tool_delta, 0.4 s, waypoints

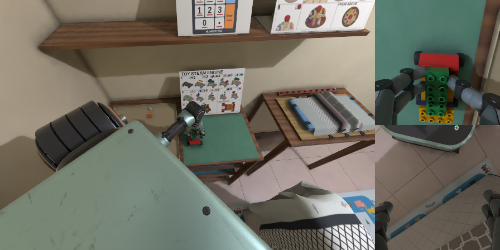R 276 999 -260, 0 100 0, 48 0 87, 126, tips 0 -75 146, 12 74 147, -12 74 147. L 43 715 407, 4 100 1, -100 4 -9, 25, tips 0 21 144, 12 -22 146, -12 -21 146. Base. Head 44 56. Camera 1591, 0 83 56, 100 0 0

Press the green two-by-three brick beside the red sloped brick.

R500502499500500500500t500500500i500500500m500500500 L500499496500500500485t500476490i500521493m500521493 B500500500 E499500
